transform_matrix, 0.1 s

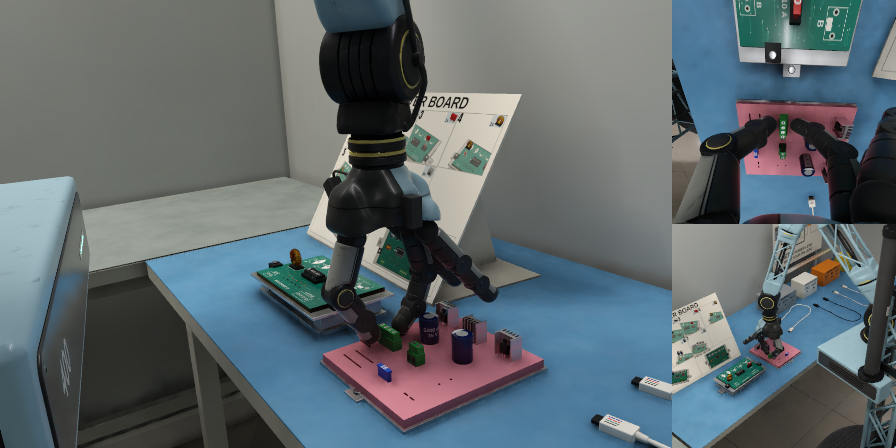R 460 227 822, 0 0 -100, 99 13 0, 18, tips 0 -22 176, 30 124 157, 0 19 178, -30 124 158. Camera 210 -304 1098, 34 90 -27, 93 -37 -7
matrix: -0.132 0.991 -0.001 0.460 0.991 0.132 -0.002 0.227 -0.002 -0.001 -1.000 0.822; gripper: 0.018; thumb: 0.000 -0.022 0.176; index: 0.030 0.124 0.157; middle: 0.000 0.019 0.178; ring: -0.030 0.124 0.158

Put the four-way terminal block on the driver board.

matrix: -0.133 0.991 0.001 0.460 0.991 0.133 -0.002 0.227 -0.002 0.000 -1.000 0.820; gripper: 0.009; thumb: 0.000 -0.016 0.176; middle: 0.000 0.014 0.178; ring: -0.030 0.125 0.157
